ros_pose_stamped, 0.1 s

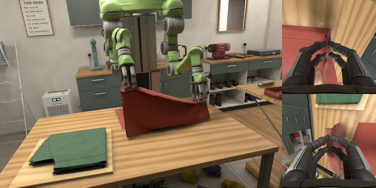R 475 -179 250, 47 0 -88, -88 -9 -47, 0, tips 18 -4 148, 18 12 147, -18 10 147, -18 -6 148. L 446 207 118, 25 0 -97, 96 12 25, 1, tips 18 6 146, 18 -11 145, -18 -9 146, -18 7 147. Base. Camera 1323 -291 488, -93 18 -31, 21 97 -7
right_pose: {position: {x: 0.4746, y: -0.1788, z: 0.2502}, orientation: {x: -0.716, y: 0.656, z: -0.178, w: 0.163}}
right_gripper: {position: 0.0000}
right_thumb: {thumb_x: 0.0182, thumb_y: -0.0038, thumb_z: 0.1476}
right_index: {index_x: 0.0184, index_y: 0.0118, index_z: 0.1472}
right_middle: {middle_x: -0.0184, middle_y: 0.0102, middle_z: 0.1474}
right_ring: {ring_x: -0.0184, ring_y: -0.0057, ring_z: 0.1476}
left_pose: {position: {x: 0.4456, y: 0.2070, z: 0.1185}, orientation: {x: 0.658, y: 0.742, z: 0.084, w: 0.096}}
left_gripper: {position: 0.0010}
left_thumb: {thumb_x: 0.0178, thumb_y: 0.0063, thumb_z: 0.1460}
left_index: {index_x: 0.0184, index_y: -0.0107, index_z: 0.1455}
left_middle: {middle_x: -0.0184, middle_y: -0.0090, middle_z: 0.1462}
left_ring: {ring_x: -0.0184, ring_y: 0.0071, ring_z: 0.1471}
base: {forward: 0.0000, left: 0.0000, turn_left: 0.000}

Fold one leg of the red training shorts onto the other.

right_pose: {position: {x: 0.4726, y: -0.1796, z: 0.2508}, orientation: {x: -0.715, y: 0.656, z: -0.178, w: 0.163}}
right_thumb: {thumb_x: 0.0184, thumb_y: 0.0225, thumb_z: 0.1318}
right_index: {index_x: 0.0184, index_y: -0.0246, index_z: 0.1254}
right_middle: {middle_x: -0.0184, middle_y: -0.0252, middle_z: 0.1250}
right_ring: {ring_x: -0.0184, ring_y: 0.0290, ring_z: 0.1240}
left_pose: {position: {x: 0.4439, y: 0.2065, z: 0.1192}, orientation: {x: 0.658, y: 0.742, z: 0.085, w: 0.096}}
left_gripper: {position: 0.0000}
left_thumb: {thumb_x: 0.0187, thumb_y: -0.0159, thumb_z: 0.1326}
left_index: {index_x: 0.0184, index_y: 0.0212, index_z: 0.1271}
left_middle: {middle_x: -0.0184, middle_y: 0.0243, middle_z: 0.1257}
left_ring: {ring_x: -0.0184, ring_y: -0.0280, ring_z: 0.1244}
base: {forward: -0.0544, left: -0.0043, turn_left: 0.000}
